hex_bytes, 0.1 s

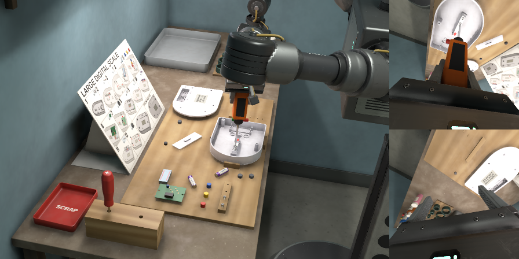R 233 737 1702, -9 99 11, -79 0 -61, 110. L 177 723 1333, 0 87 50, -100 0 1, 42. Base. Camera 936, 3 53 85, 100 -5 0

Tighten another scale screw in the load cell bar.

8008008008008008000007F980C7F57B680077DB58800800800
